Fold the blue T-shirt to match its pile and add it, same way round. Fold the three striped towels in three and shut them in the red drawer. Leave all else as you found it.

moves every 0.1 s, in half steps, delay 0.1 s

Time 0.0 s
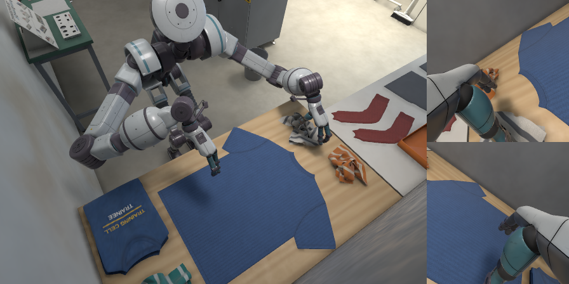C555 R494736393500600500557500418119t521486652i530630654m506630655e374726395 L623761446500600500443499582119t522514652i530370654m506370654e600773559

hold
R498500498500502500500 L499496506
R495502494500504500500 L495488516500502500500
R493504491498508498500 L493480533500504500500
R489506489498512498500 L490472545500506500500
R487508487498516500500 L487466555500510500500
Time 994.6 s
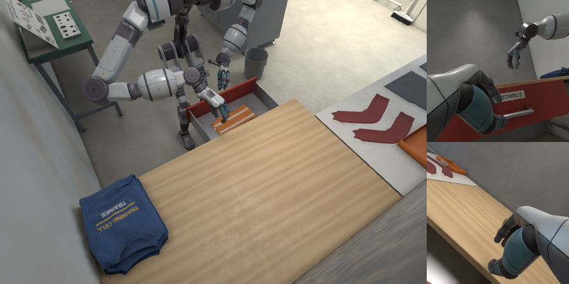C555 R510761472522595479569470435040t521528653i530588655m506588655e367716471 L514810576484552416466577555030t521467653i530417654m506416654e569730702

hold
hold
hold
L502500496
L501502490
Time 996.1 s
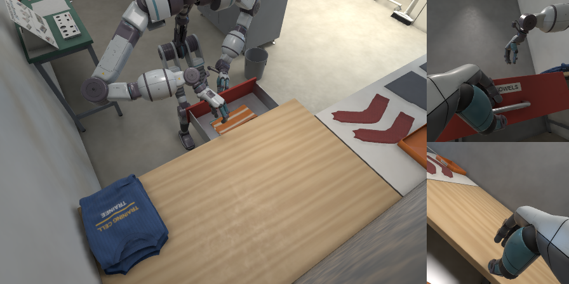C555 R510761471522595479569470435040t521528653i530588655m506588655e367715471 L513816566484553417466576555030t521467653i530417654m506416654e564738698

L500504496
hold
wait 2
Lt500496500i500503500m500504500
Lt500494500i500504500m500505500
Li500504500m500505500
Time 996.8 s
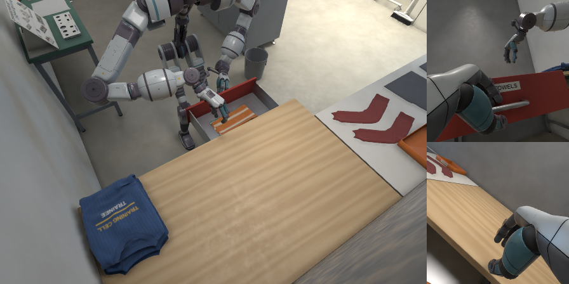C555 R510761471522595479569470435040t521528653i530588655m506588655e367715471 L513817565484553417466576555029t521467653i530418654m506417654e564740698

Lt500495500i500505500m500505500
Lt500495500i500505500m500505500
Lt500495500i500505500m500505500
Lt500495500i500505500m500505500
Lt500495500i500505500m500505500
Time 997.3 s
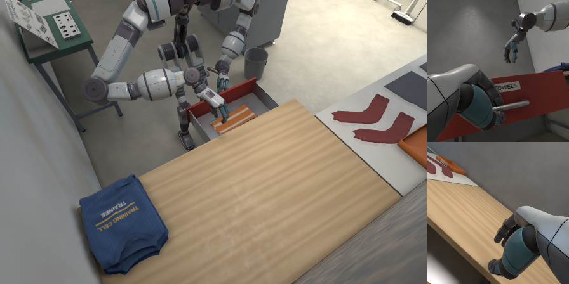C555 R510761471522595479569470435040t521528653i530588655m506588655e367715471 L513817565484553417466576555013t522458653i530425655m506426655e564740698

Lt500495500i500499500m500505500
Lt500499499i500502499m500501499
Lt501490496i500509497m500503498
Lt502480492i499516494m500507496
Lt503473489i499519492m501510495
Li499519493
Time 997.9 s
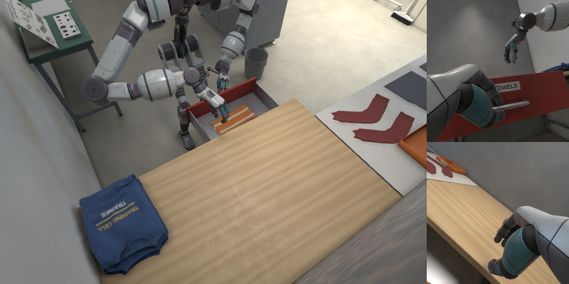C555 R510761471522595479569470434040t521528653i530588655m506588655e367715471 L513817565484553417466576555004t522453653i529428654m505430654e564740697

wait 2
L504500496500500498500
L507500491
L512500483
L516500476
L519500470
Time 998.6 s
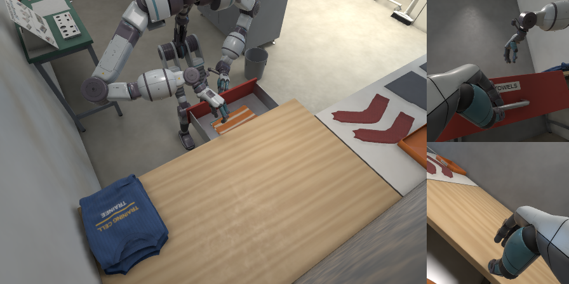C555 R510761471522595479569469435040t521528653i530588655m506588655e367715471 L514817563484553417466577555004t522454653i529429654m506430654e564740697

L519500468
L521500468
L519500468
L519500468e499510490
L521500468e497510490
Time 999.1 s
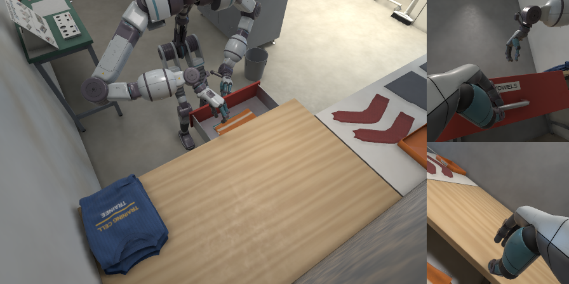C555 R510761471522595479569469435040t521528653i530588655m506588655e367715471 L519817555484553417466577555004t522454653i529429654m506430654e566743693

L519500468
L519500468
L519500468
L521500468
L519500468
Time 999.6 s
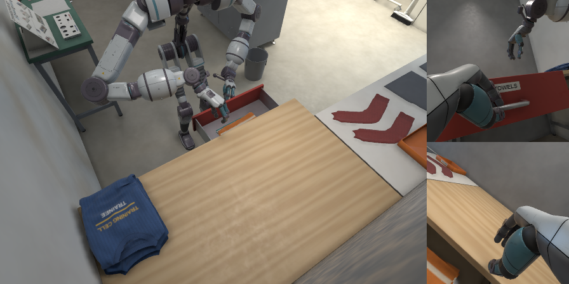C555 R510761471522595479569469435040t521528653i530588655m506588655e367715471 L523817548484553417466577555004t522454653i529429654m506430654e566745690

L519500468
L519500468
L519500468
L519500468e499512488
L519500468e499512488
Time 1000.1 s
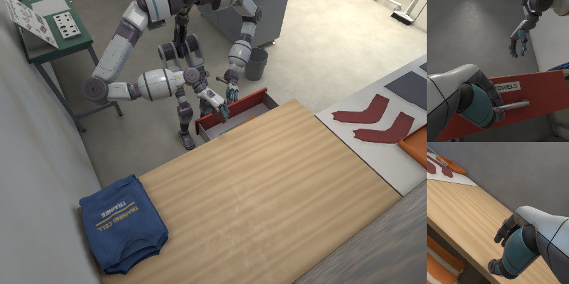C555 R510761471522595479569469435040t521528653i530588655m506588655e367715471 L528817540484553417466577555004t522454653i529429654m506430654e568748686

L519500468e501512486
L521500468e503512484
L519500468
L519500468
R500500500 L519500468
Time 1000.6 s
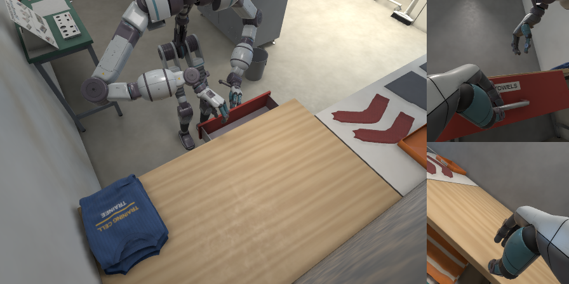C555 R510761471522595479569470434040t521528653i530588655m506588655e367716471 L533817532484553417466577555004t522454653i529429654m506430654e569751682

L519500468
L519500468e514506475
L519500468e525504470
L519500468
L519500468
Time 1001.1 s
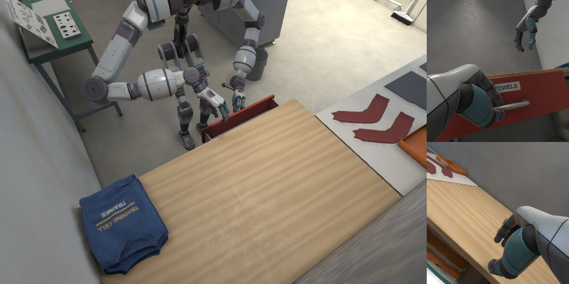C555 R510761471522595479569470434040t521528653i530588655m506588655e367715471 L538817524484552416466577555004t522454653i529429654m506430654e572752675

L519500468
L519500468
L519500468t502474490m500507497
L519500468
L519500468
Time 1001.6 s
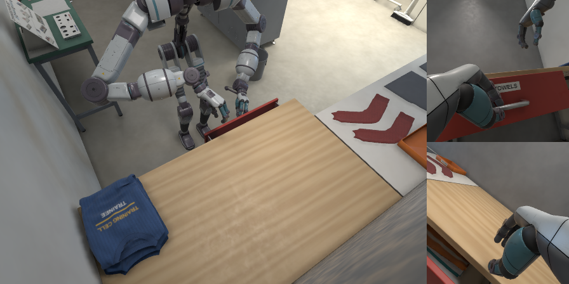C555 R510761471522595479569469435040t521528653i530588655m506588655e367716471 L542817517483552416466577555004t522454653i529429654m506430654e575755670

L519500468
L519500468
L519500468
L519500468
L519500468
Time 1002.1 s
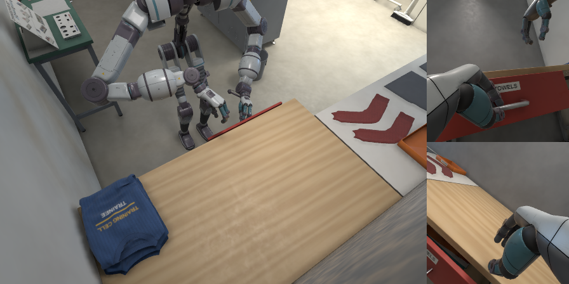C555 R510761471522595479569469435040t521528653i530588655m506588655e367716471 L547817509483552417466577555004t522454653i529429654m506430654e576757664

L518500472e496508482
L516500474
L512500479
L511500485e513500485
L505500491e513498491
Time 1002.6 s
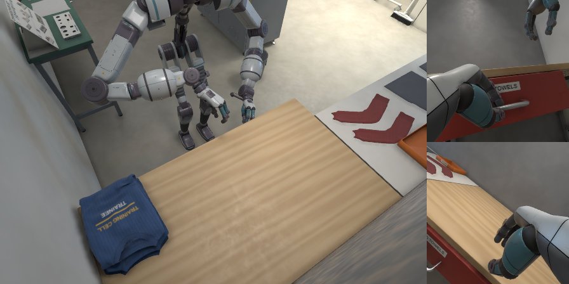C555 R510761471522595479569470435040t521528653i530588655m506588655e367715471 L551817502483552416466577555004t522454653i529429654m506430654e577758659

hold
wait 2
L502500498
hold
L503500494
L505500491
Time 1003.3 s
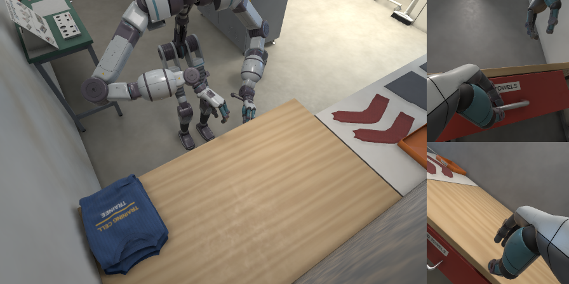C555 R510761471522595479569469435040t521528653i530588655m506588655e367716471 L552817502484553417466577555004t522454653i529429654m506430654e579758658

L507500489
L507500489
L505500491
L505500491
L505500493
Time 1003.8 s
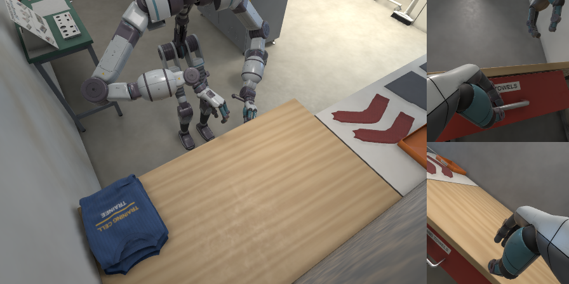C555 R510761471522595479569470434040t521528653i530588655m506588655e367716471 L553817499484552416466577555004t522454653i529429655m506430655e579758656

L505500493
L505500493
L505500491
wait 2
L504500496t500487496i500509497m500503498
L502500498t500499500i500500501m500500501
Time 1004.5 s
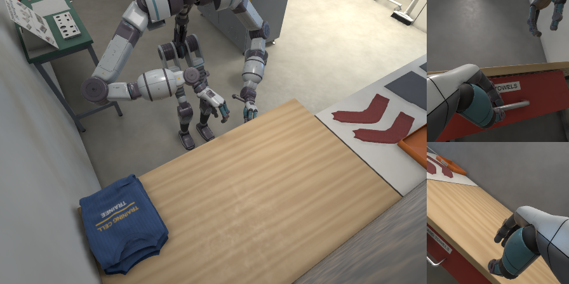C555 R510761472522595479569469435040t521528653i530588655m506588655e367716471 L554817498483553417466576555004t522454653i529429654m506431654e579758655

Lt500501500i500499500m500499500
L500500498
Lt500500499i500499499m500499499
Li500499500m500498500
Lt500503499i500495500m500495500
Lt500508500i500491500m500491500
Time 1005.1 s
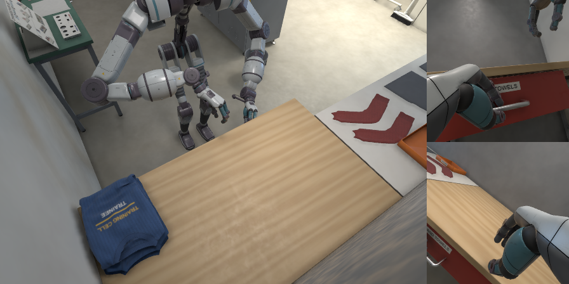C555 R510761471522595479569470434040t521528653i530588655m506588655e367716471 L554817498484553417466577555009t522457653i530427654m506429654e579759655

Lt500512500i500490500m500489500
Lt500508500i500494500
Lt500503500
hold
hold
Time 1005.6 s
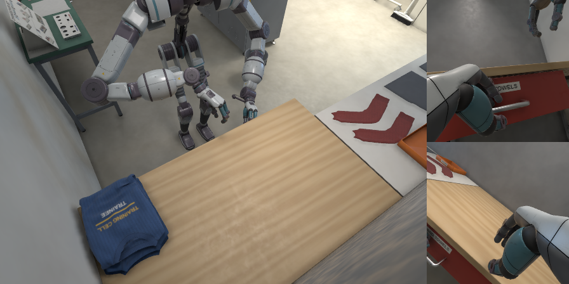C555 R510761471522595479569470434040t521528653i530588655m506588655e367716471 L554817498484553417466577555031t522468653i530417655m506417654e579759655

hold
L503498506
L503494512
L502490518
R498500502 L502486522
L502484526
R496502502 L503482530
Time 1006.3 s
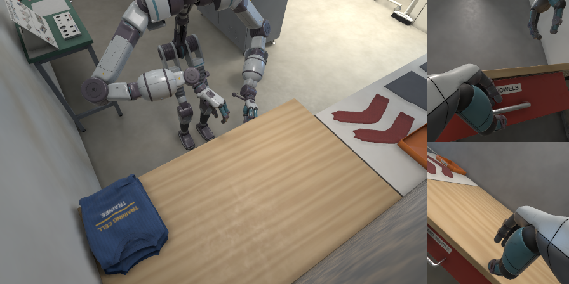C555 R510761471522595479569470435040t521528653i530588655m506588655e367716471 L554815502484553417466577555030t522468653i530417655m506417654e580756658

R496502502 L503484532
R494502503 L505482532
R492504503498500498500 L503482532500500500500e503480530
R492506503 L501484528502498500500
R494504503498500498500 L500490518
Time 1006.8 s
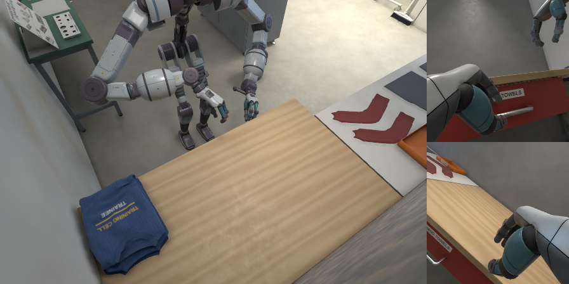C555 R509762472523595479569469435040t521528653i530588655m506588655e365715471 L555810510484553417466576555030t522468653i530417655m506417654e583751666

L501496506500500500500
hold
R502500500
hold
hold
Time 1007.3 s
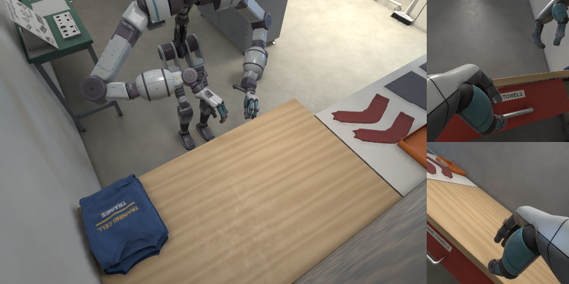C555 R508762472523595478569468435040t521528653i530588655m506588655e364716472 L555809512484554417466576556030t522468653i530417655m506417654e583749668

R494502503t500497500i500503500m500503500 L499492514t500503500i500496500m500497500
R490506505498500498500t500494500i500506500m500506500 L500486526502498500500t500507500i500493500m500493500
R487508507t500490500i500509500m500509500 L501484532t500510500i500490500m500490500
R485508507498500498500t500489500i500511500m500511500 L499482532502498500500t500511500i500489500m500489500
R484508505498500496500t500488500i500511500m500511500 L501482532502498500500t500511500i500489500m500489500
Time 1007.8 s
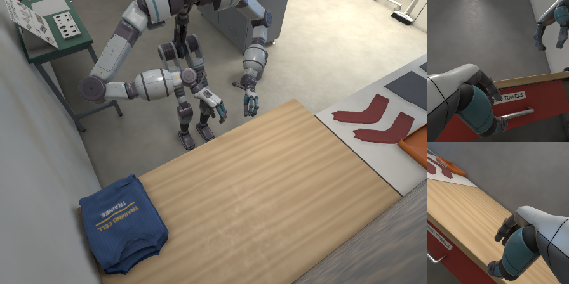C555 R506763473524594477569467435052t521522653i530594655m506594655e362716473 L555807517485554417466575556043t521473653i530410655m506410654e583746672

R484510505t500489500i500511500m500511499 L501480530504498500500t500512500i500489500m500489500
R485510507498500498500t500489500i500511500m500511500 L503480528504498500500t500512500i500489500m500489500
R485510507498500498500t500489500i500511500m500511500 L501478528502498500500t500512500i500489500m500489500
R484510505498500496500t500489500i500511500m500511500 L501476528502496500500t500511500i500489500m500489500
R484510505498500496500t500488500i500511500m500511500 L502476526504496498500t500511500i500489500m500489500
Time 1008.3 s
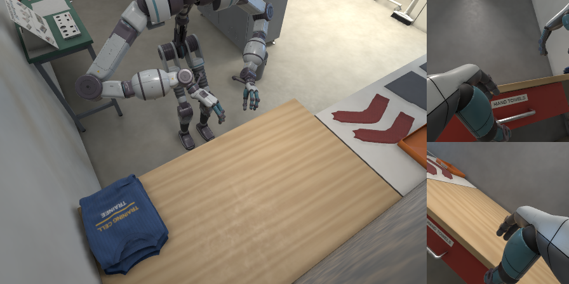C555 R502765475526593475568464436087t521505654i530612655m506612655e357716477 L556801525487557419465574558079t521491653i530392655m505392654e585739679

R483510508496500498500t500489499i500509500m500511499e483492508 L500474524504496498500t500511500i500489500m500489500
R485510507496500498500t501490499i500507500m500511500 L502474524504496500500t500511500m500489500
R484510505498500496500t501493499i500505500 L502474524504496500500t500511499i500490499m500489500
R483510508i500504499m500504500 L502474522504498500500t500508499i500492499m500492500
R485508507498500498500 L502474520504498498500
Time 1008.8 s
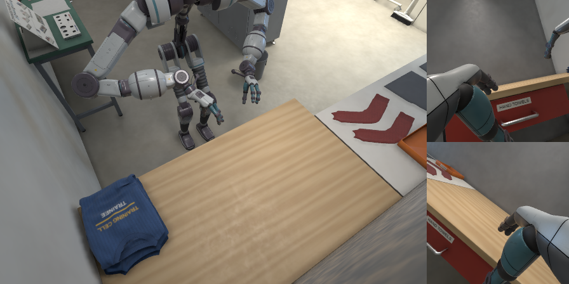C555 R498768476529592472567460437119t522487652i530627654m506629655e353714480 L556795531490560421463572559114t521509653i530376655m505375655e586732686

R486508505498500498500i500502499 L502476518
R488510503498500498500 L501482514502498500500
R492506503 L501486510502498500500
hold
hold
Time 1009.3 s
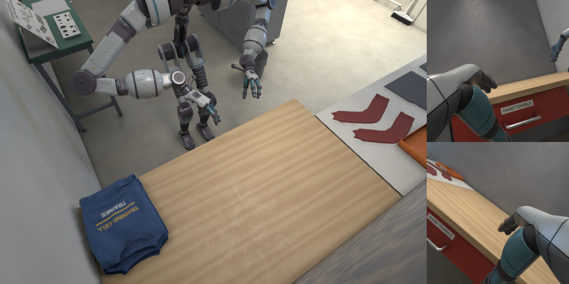C555 R495770478531591471566458438119t522486652i530625655m506630655e349714482 L557789536492563422463570561119t521514652i530370654m505370655e588725690

hold
hold
hold
hold
hold
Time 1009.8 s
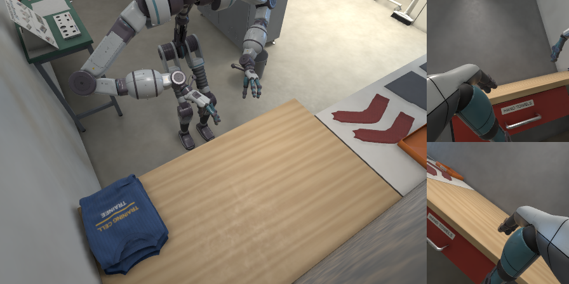C555 R495770478531591471566458438119t522486652i530625655m506630655e349714482 L557789536492563422463571561119t521514652i530370654m505370655e588725690

hold
hold
hold
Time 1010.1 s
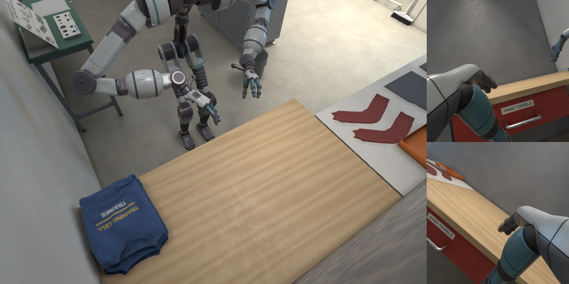C555 R495770478531591471566458438119t522486652i530625655m506630655e349714482 L557789536492563422463571561119t521514652i530370654m505370655e588725690

hold
hold
hold
hold
hold
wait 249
done
